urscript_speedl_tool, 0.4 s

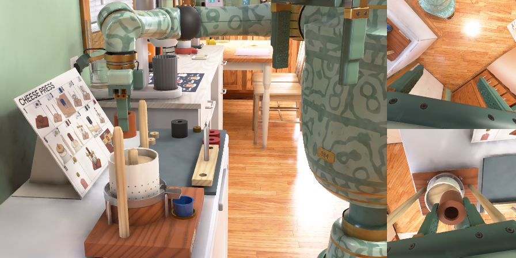R -154 301 992, 0 100 0, -3 0 100, 46. L 143 106 575, 0 100 0, 48 0 -88, 110. Base. Camera 1375, 0 31 95, 100 1 0

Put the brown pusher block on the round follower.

speedl(in_tool([-0.030, -0.051, 0.029, 0.00, -0.01, -0.03]), a=5) # right
rq_move(170) # right
speedl(in_tool([0.000, 0.000, 0.000, 0.00, 0.00, 0.00]), a=5) # left
rq_move(0) # left
set_base([0.000, 0.000, 0.000])
